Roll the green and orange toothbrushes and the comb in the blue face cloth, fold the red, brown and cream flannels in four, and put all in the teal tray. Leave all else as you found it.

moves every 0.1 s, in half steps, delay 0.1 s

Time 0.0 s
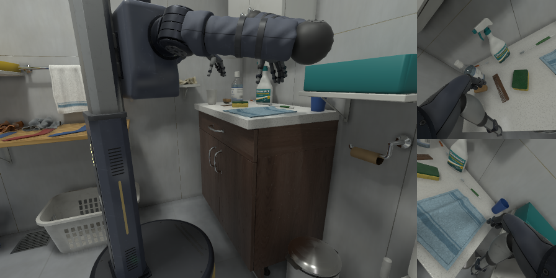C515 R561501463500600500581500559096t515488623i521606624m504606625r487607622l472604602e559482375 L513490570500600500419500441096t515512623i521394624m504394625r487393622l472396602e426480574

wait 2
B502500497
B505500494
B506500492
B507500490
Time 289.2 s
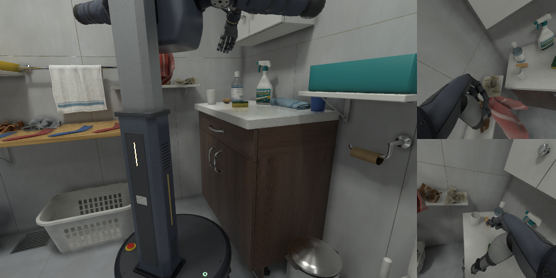C515 R522460534462591519528492596096t515489623i521602625m504604625r487605622l472604603e595436450 L444437578505600507441509420000t515461607i519450608m507455562r490457556l478458551e350413543

R501500498 L501500498 B500500435
B500500430
L501500498 B500500426
B500500423
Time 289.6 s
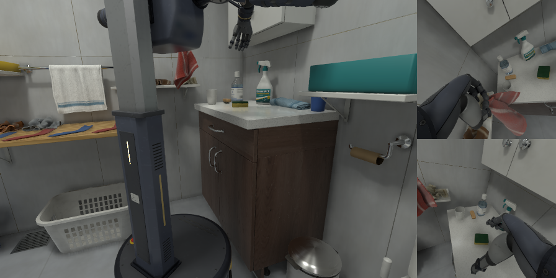C515 R538460518467591527548492587096t515489623i521602625m504604625r487605622l472604603e592436421 L472437577507600506426509434000t515461607i519450608m507455562r490457556l478458551e372413563

B500500422
B500500423
B500500425
B500500429
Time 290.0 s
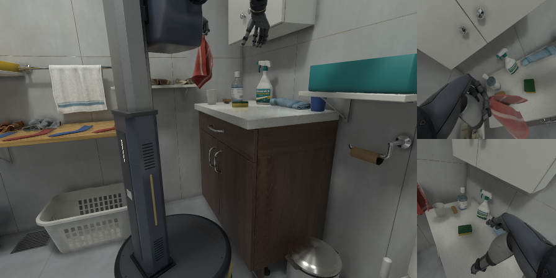C515 R552460496474591534567492574096t515489623i521602625m504604625r487605622l472604603e581436389 L502437570508600504412509453000t516461607i519450608m507455562r490457556l478458551e402413579

B500500435
B500500442
B500500449
B500500458
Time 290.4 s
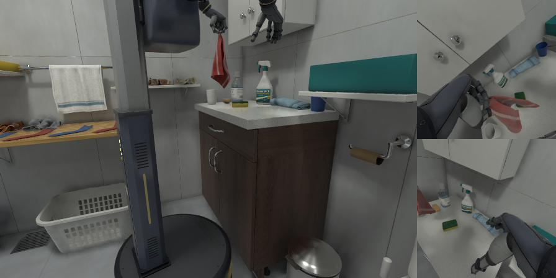C515 R559460477481591538579492560096t515489623i521602625m504604625r487605622l472604603e568436367 L523437559508600502405509470000t516461607i519450608m507455562r490457556l478458551e426413587

B500500469
B500500480
L498500503 B500500490
R498500503 L496500505
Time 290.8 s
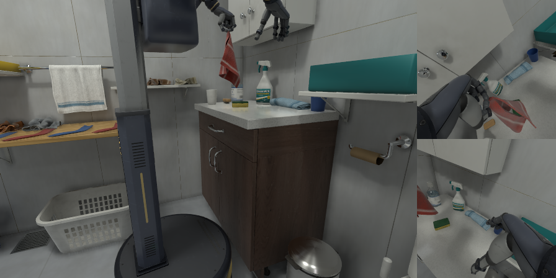C515 R561460470483591539583492554096t515489623i521602625m504604625r487605622l472604603e562436360 L530437554508600502403509477000t516461607i519450608m507455562r490457556l478458551e436413589

hold
hold
hold
hold
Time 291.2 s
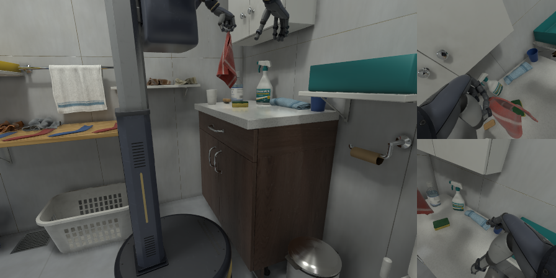C515 R560460471483591539583492554096t515489623i521602625m504604625r487605622l472604603e562436360 L530437555509600502403509477000t516461607i519450608m507455562r490457556l478458551e435413589

hold
hold
hold
hold
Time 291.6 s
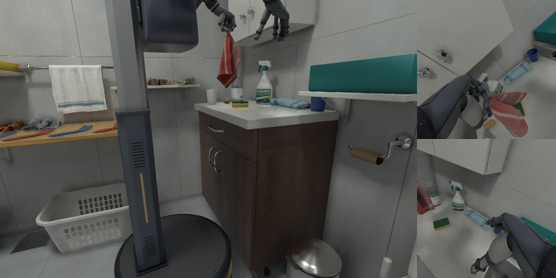C515 R560460471483591539583492555096t515489623i521602625m504604625r487605622l472604603e562436360 L530437555509600502403509477000t516461607i519450608m507455562r490457556l478458551e435413589

hold
hold
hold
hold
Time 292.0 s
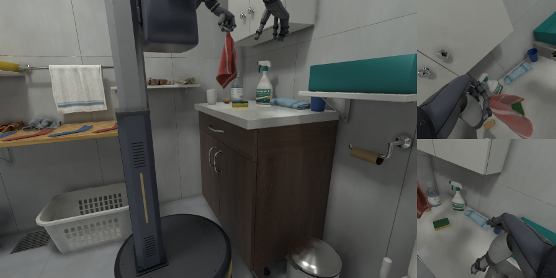C515 R561460471483591539583492555096t515489623i521602625m504604625r487605622l472604603e562436360 L530437555509600502403509477000t516461607i519450608m507455562r490457556l478458551e435413589

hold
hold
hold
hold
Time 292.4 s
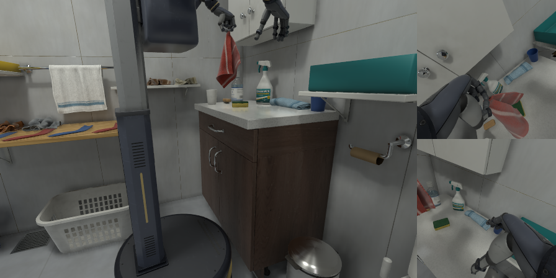C515 R560460471483591539583492555096t515489623i521602625m504604625r487605622l472604603e562436360 L530437555509600502403509477000t516461607i519450608m507455562r490457556l478458551e435413589

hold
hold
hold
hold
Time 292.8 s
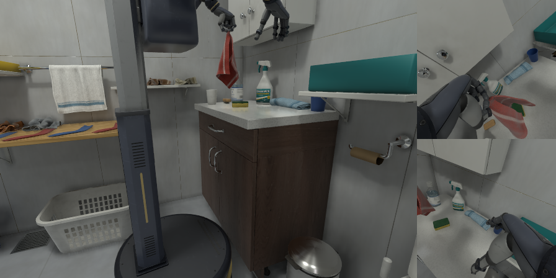C515 R560460471483591539583492555096t515489623i521602625m504604625r487605622l472604603e562436360 L530437555509600502403509477000t516461607i519450608m507455562r490457556l478458551e435413589

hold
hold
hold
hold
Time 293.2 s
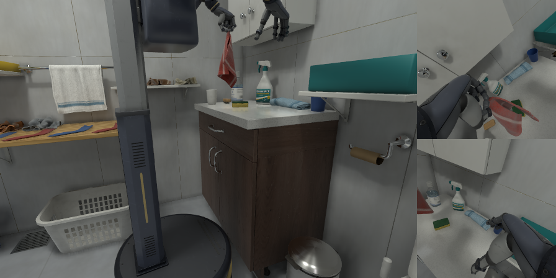C515 R561460471483591539583492555096t515489623i521602625m504604625r487605622l472604603e562436360 L530437555509600502403509477000t516461607i519450608m507455562r490457556l478458551e435413589

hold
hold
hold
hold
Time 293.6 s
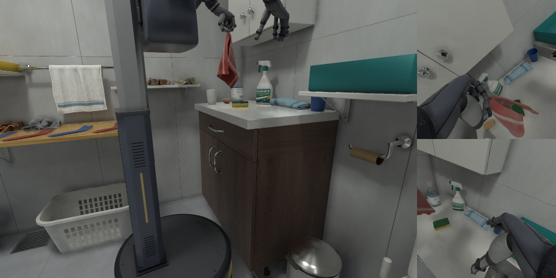C515 R561460471483591539583492555096t515489623i521602625m504604625r487605622l472604603e562436360 L530437555509600502403509477000t516461607i519450608m507455562r490457556l478458551e435413589

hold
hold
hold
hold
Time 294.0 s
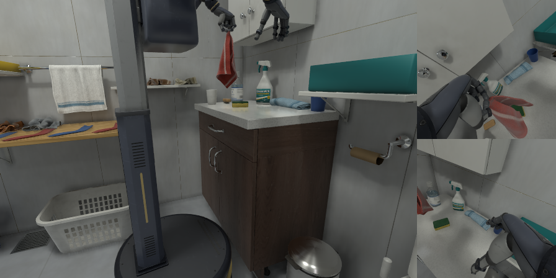C515 R561460471483591539583492555096t515489623i521602625m504604625r487605622l472604603e562436360 L530437555509600502403509477000t516461607i519450608m507455562r490457556l478458551e435413589

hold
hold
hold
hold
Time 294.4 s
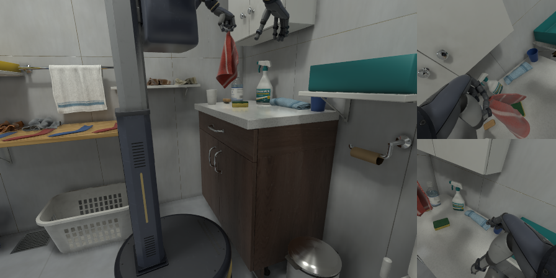C515 R561460471483591539583492555096t515489623i521602625m504604625r487605622l472604603e562436360 L530437555509600502403509477000t516461607i519450608m507455562r490457556l478458551e435413589

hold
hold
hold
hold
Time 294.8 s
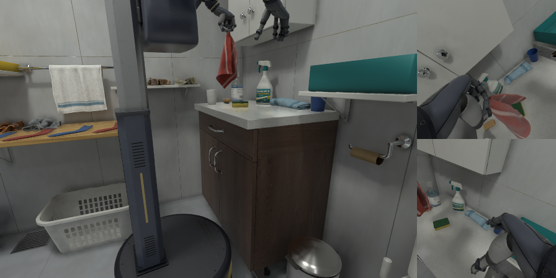C515 R561460471483591539583492555096t515489623i521602625m504604625r487605622l472604603e562436360 L530437555509600502403509477000t516461607i519450608m507455562r490457556l478458551e435413589

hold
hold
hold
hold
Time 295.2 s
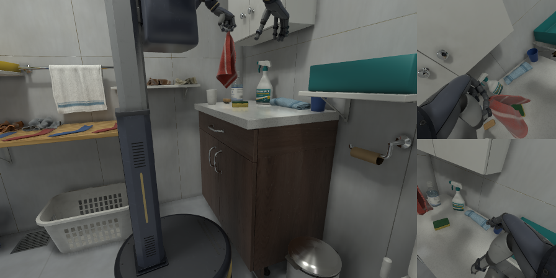C515 R561460471483591539583492555096t515489623i521602625m504604625r487605622l472604603e562436360 L530437555509600502403509477000t516461607i519450608m507455562r490457556l478458551e435413589

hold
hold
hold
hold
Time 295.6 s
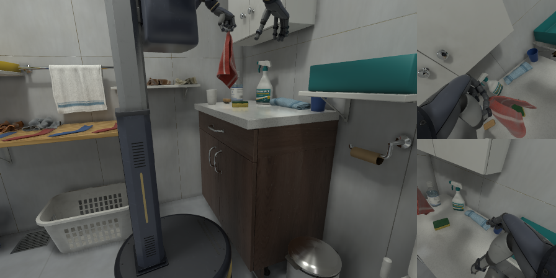C515 R561460471483591539583492555096t515489623i521602625m504604625r487605622l472604603e562436360 L530437555509600502403509477000t516461607i519450608m507455562r490457556l478458551e435413589

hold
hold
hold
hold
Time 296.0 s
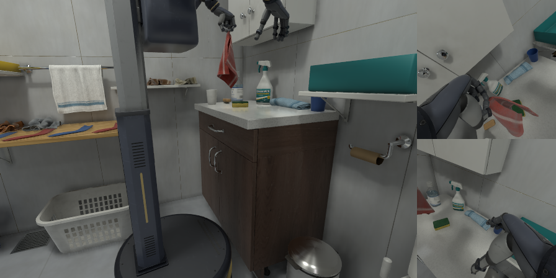C515 R561460471483591539583492555096t515489623i521602625m504604625r487605622l472604603e562436360 L530437555509600502403509477000t516461607i519450608m507455562r490457556l478458551e435413589

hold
R500496500 L500494500
R500482500e500482500 L500482500e500482500
R500466500e500466500 L500466500e500464500
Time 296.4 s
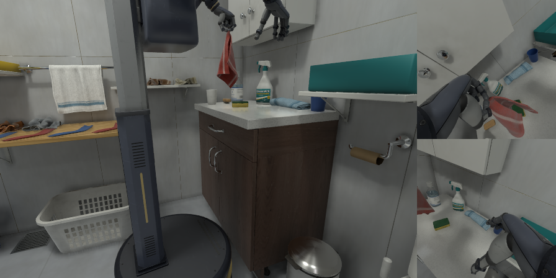C515 R561457471483591539583492555096t515489623i521602625m504604625r487605622l472604603e562435360 L530434555509600502403509477000t516461607i519450608m507455562r490457556l478458551e435412589

R498454499e500456500 L498454499e500456500
R498448499e502454501 L498448499e503456500
R498452499e502456501 L500452500e503458500
R500462500e500462500 L500462500e500462500
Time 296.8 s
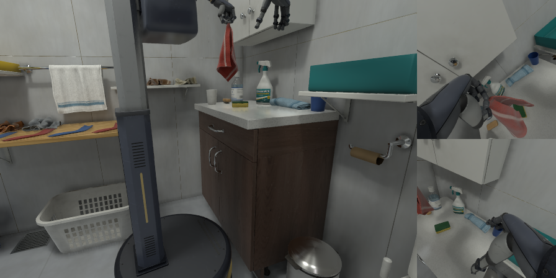C515 R560447470483591539583492555096t515489623i521602625m504604625r487605622l472604603e562425360 L530425555509600502403509477000t516461607i519450608m507455562r490457556l478458551e436402589

R500464500e500464500 L500464500e500462500
R500462500e500462500 L500462500e500462500
R500464500e500464500 L500464500e500464500
R500472500e498468499 L498470499e499466502
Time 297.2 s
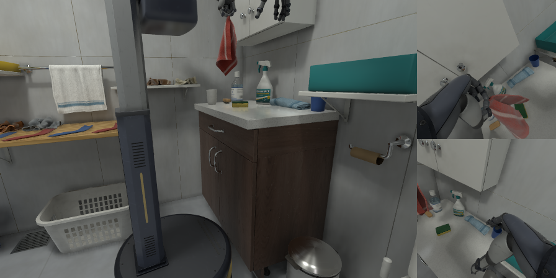C515 R561439471483591539583492555096t515489623i521602625m504604625r487605622l472604603e562417360 L530417555509600502403509477000t516461607i519450608m507455562r490457556l478458551e436394589

R500484500e497476498 L500484500e497476500
hold
hold
hold
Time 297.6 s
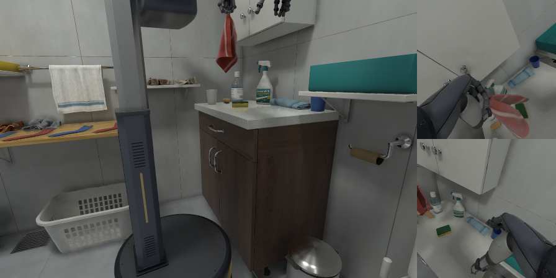C515 R560437471483591539583492555096t515489623i521602625m504604625r487605622l472604603e562414360 L530415555508600502403509477000t516461607i519450608m507455562r490457556l478458551e435391589

hold
hold
hold
hold
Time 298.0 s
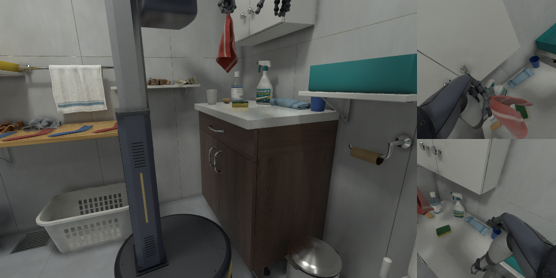C515 R561437471483591539583492555096t515489623i521602625m504604625r487605622l472604603e562414360 L530415555509600502403509477000t516461607i519450608m507455562r490457556l478458551e435391589

hold
hold
Ri498503499m500488500r500494501l500499501
Rt500499500i496503499m500460488r500470497l501482506
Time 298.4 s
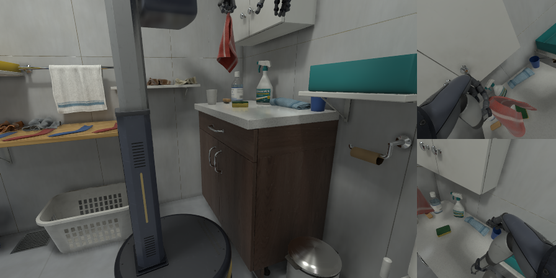C515 R561437471483591539583492555096t515489623i520603625m504597625r487601623l472602603e562414360 L530415555509600502403509477000t516461607i519450608m507455562r490457556l478458551e435391589

Ri495503499m502445466r502440473l505451500
Rt500499500i496502499m502456453r502446453l507438474
Rm502480463r503469453l505458455
Rm501495482l502485459
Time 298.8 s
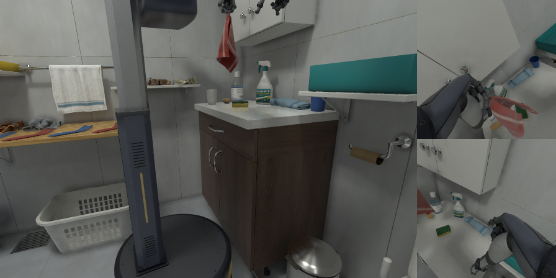C515 R561437471483591539583492555072t515488623i516605624m506544580r490541579l478539581e562414360 L530415555509600502403509477000t516461607i519450608m507455562r490457556l478458551e435391589

Rm500499494l500501481
Rl500500494
Rm500500499r500501496l501500497
Rr500501496
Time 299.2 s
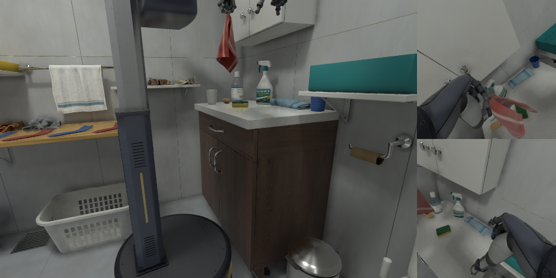C515 R561437471483591539583492555072t515488623i515606624m506544575r490540568l479539560e562414360 L530415555509600502403509477000t516461607i519450608m507455562r490457556l478458551e435391589

Rr500500498
Rr500500499
hold
hold
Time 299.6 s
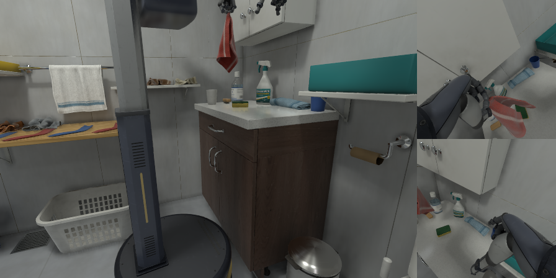C515 R561437471483591539583492555072t515488623i515606624m506544575r490540567l479539559e562414360 L530415555509600502403509477000t516461607i519450608m507455562r490457556l478458551e435391589

hold
hold
hold
hold
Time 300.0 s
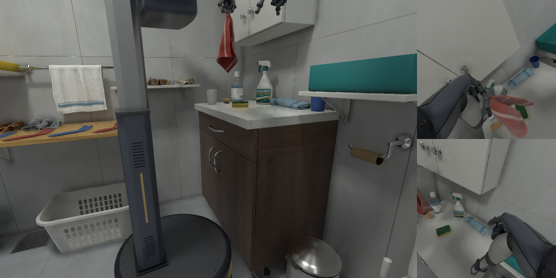C515 R561437471483591539583492555072t515488623i515606624m506544575r490540567l479539559e562414360 L530415555509600502403509477000t516461607i519450608m507455562r490457556l478458551e435391589

hold
hold
hold
hold
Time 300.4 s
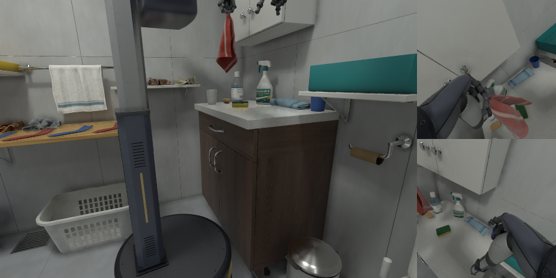C515 R561437471483591539583492555072t515488623i515606624m506544575r490540567l479539559e562414360 L530415555509600502403509477000t516461607i519450608m507455562r490457556l478458551e435391589

hold
hold
hold
hold
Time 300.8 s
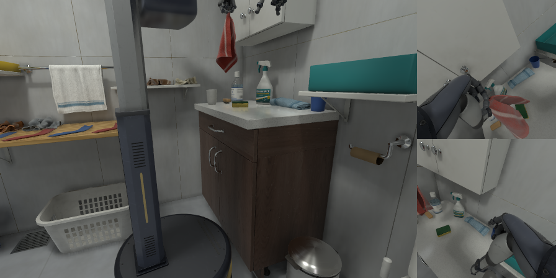C515 R561437471483591539583492555072t515488623i515606624m506544575r490540567l479539559e562414360 L530415555509600502403509477000t516461607i519450608m507455562r490457556l478458551e435391589

hold
hold
hold
hold
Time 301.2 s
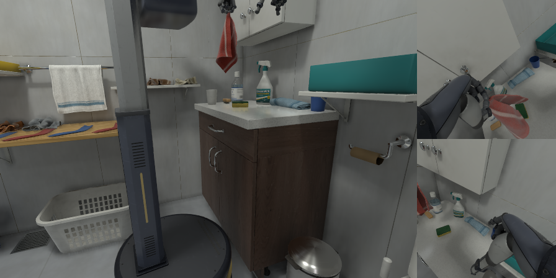C515 R561437471483591539583492555072t515488623i515606624m506544575r490540567l479539559e562414360 L530415555509600502403509477000t516461607i519450608m507455562r490457556l478458551e435391589

Rt500502500i500499500
R500504500t500513501i500491502 L501502496
R499508502502502501500t500516500i500489502 L502506494500498500500
R499514502505506504500t500515496i500484497 L507510490497496500500
R499520502508508503500t499512489i499488493 L511516485496494502500
R498528503508510503500t500511484i500488486 L514522478496492502500
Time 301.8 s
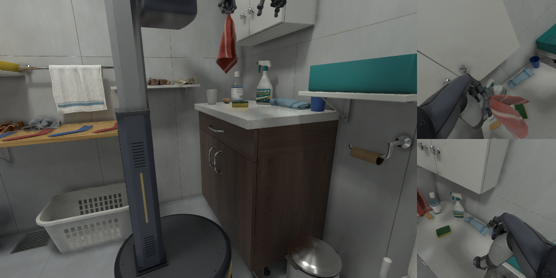C515 R560440471483589542585491551042t516508620i515587622m506544575r490540567l479539559e561416359 L531417553508600500404508474000t516461607i519450608m507455562r490457556l478458551e438390589

R496534505509512504500t501510487i501489486 L517526473496488502500
R496540505512514504500t500505493i501491490 L521530471494486501500
R498544506514514505500t500503497i500497495 L522532469494486501500
R498544506513516507500t500502499i500498499 L521534468493488503500
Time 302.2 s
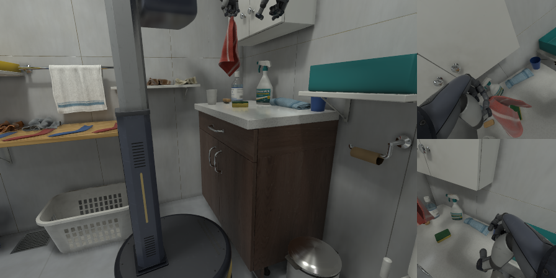C515 R560447472485585550590491543028t516517607i516576608m506544575r490540567l479539559e559423358 L535423547507600497406506465000t516461607i519450608m507455562r490457556l478458551e446388589

R496544505513516507500 L521534468493488503500
R495544506514516505500i500499500 L521534468493486503500e548486495
R495544506514516505500 L522534466494486501500
R495544506514516505500 L522532466494486501500
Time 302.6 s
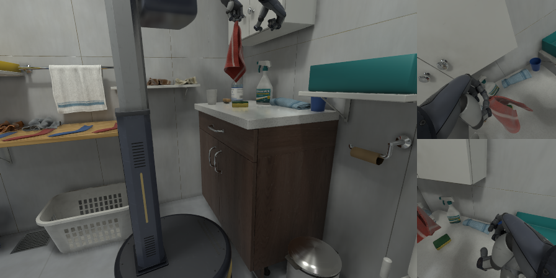C515 R559457474488579560595491531025t516519607i516575608m506544575r490540567l479539559e555432358 L539430540505600493410502456000t516461607i519450608m507455562r490457556l478458551e457386588

R495546506514516505500e483536503 L521534468493486503500
R495546506513516507500e482536504 L521534468493486503500
R495544506513516507500 L521534468493486503500
R495544506514516505500 L521532468493486503500
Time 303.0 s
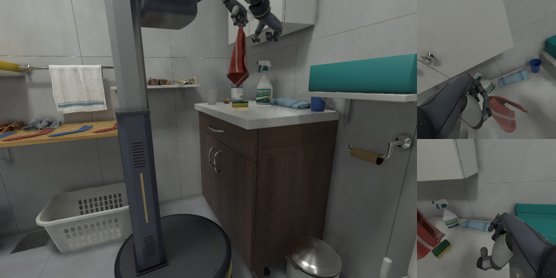C515 R558467476492572569598493518025t516519607i516575608m506544575r490540567l479539559e551441359 L544438532505599489415498447000t516461607i519450608m507455562r490457556l478458551e470386586

R495544506514514505500 L521532468494486501500
R495544506513514507500 L521534468494486501500
R495544506511516505500 L521534468493488503500
R496542505511516505500e476536510 L519530470493488503500
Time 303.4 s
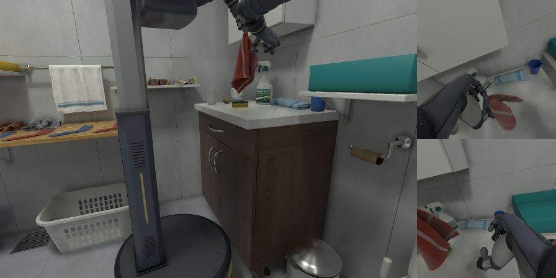C515 R558477478498564577600497505025t516519606i516575608m506544575r490540567l479539559e544450360 L550446524504599484422493437000t516461607i519450608m507455562r490457556l478458551e481389582

R495538506511514505500 L519528474494488501500
R496530505509510504500 L515524479496490502500
R498524503506508502500 L510518483497494500500
R498516503504506501500 L505510489497496500500e514496491
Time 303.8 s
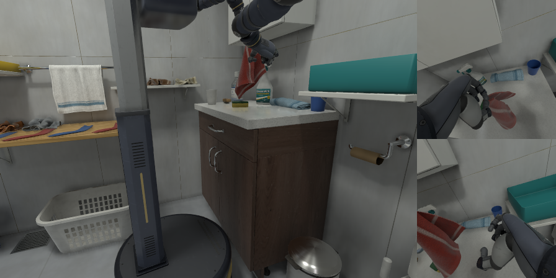C515 R557484479503559581600500496025t516519607i516575608m506544575r490540567l479539559e540456362 L553451519505598481427490432000t516461607i519450608m507455562r490457556l478458551e489391579

R499508502504504501500 L503506492e510496493
R499504502 L502502497500498500500
R500502500
hold
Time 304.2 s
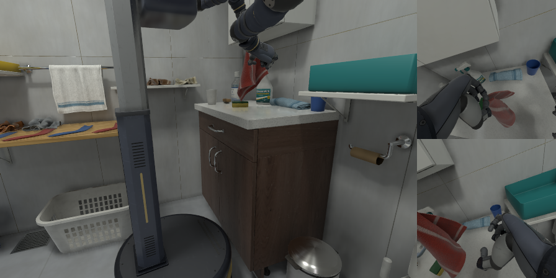C515 R557485480504557582600500495025t516519607i516575608m506544575r490540567l479539559e539457362 L554452518505598481428490431000t516461607i519450608m507455562r490457556l478458551e490391578

hold
hold
hold
hold
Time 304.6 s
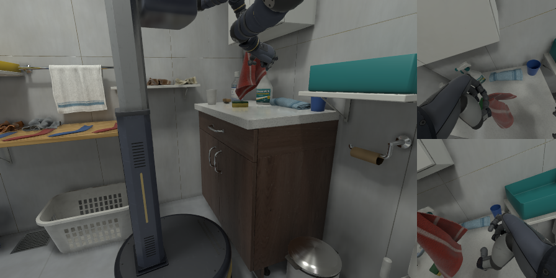C515 R557485480504557582600500495025t516519607i516575608m506544575r490540567l479539559e539457362 L554452518505598481428490431000t516461607i519450608m507455562r490457556l478458551e490391578

hold
hold
hold
hold
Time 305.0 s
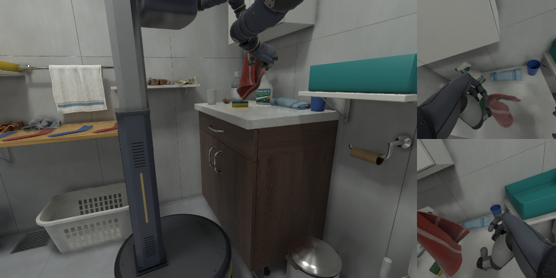C515 R557485480504557582600500495025t516519607i516575608m506544575r490540567l479539559e539457362 L554452518505598481428490431000t516461607i519450608m507455562r490457556l478458551e490391578

hold
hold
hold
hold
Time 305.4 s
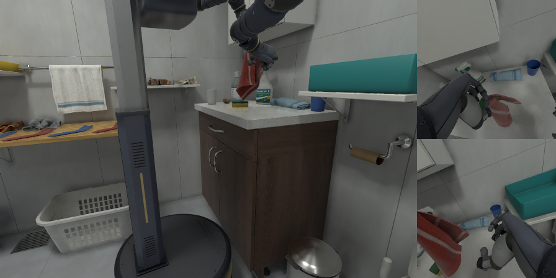C515 R557485480504557582600500495025t516519607i516575608m506544575r490540567l479539559e539457362 L554452518505598481428490431000t516461607i519450608m507455562r490457556l478458551e490391578

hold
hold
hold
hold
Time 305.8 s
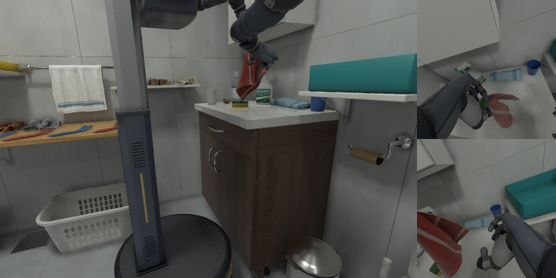C515 R557485480504557582600500495025t516519607i516575608m506544575r490540567l479539559e539457362 L554452518505598481428490431000t516461607i519450608m507455562r490457556l478458551e490391578

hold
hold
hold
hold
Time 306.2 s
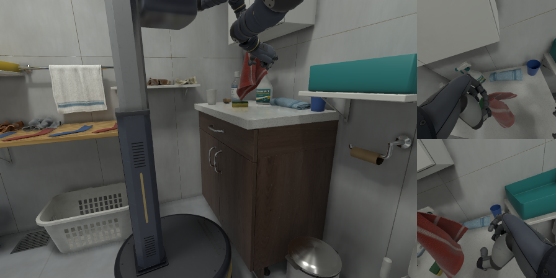C515 R557485480504557582600500495025t516519607i516575608m506544575r490540567l479539559e539457362 L554452518505598481428490431000t516461607i519450608m507455562r490457556l478458551e490391578

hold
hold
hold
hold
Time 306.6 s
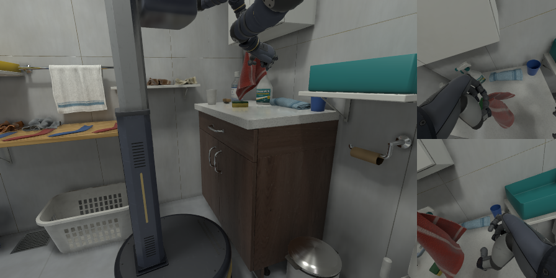C515 R557485480504557582600500495025t516519607i516575608m506544575r490540567l479539559e539457362 L554452518505598481428490431000t516461607i519450608m507455562r490457556l478458551e490391578

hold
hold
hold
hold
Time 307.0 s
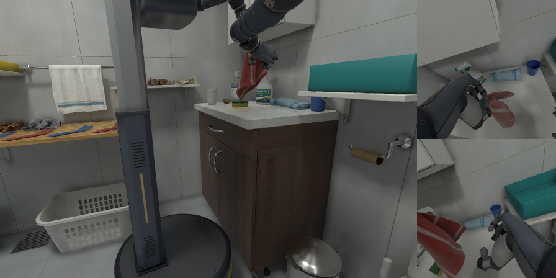C515 R557485480504557582600500495025t516519607i516575608m506544575r490540567l479539559e539457362 L554452518505598481428490431000t516461607i519450608m507455562r490457556l478458551e490391578

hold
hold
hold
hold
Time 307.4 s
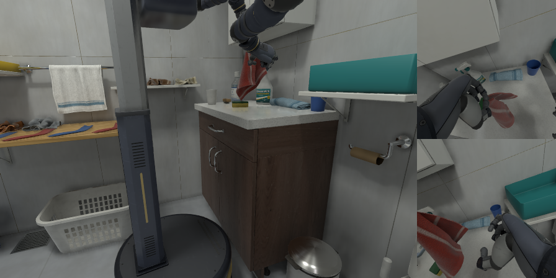C515 R557485480504557582600500495025t516519607i516575608m506544575r490540567l479539559e539457362 L554452518505598481428490431000t516461607i519450608m507455562r490457556l478458551e490391578

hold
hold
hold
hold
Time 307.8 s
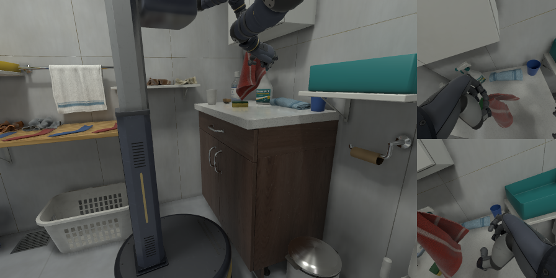C515 R557485480504557582600500495025t516519607i516575608m506544575r490540567l479539559e539457362 L554452518505598481428490431000t516461607i519450608m507455562r490457556l478458551e490391578

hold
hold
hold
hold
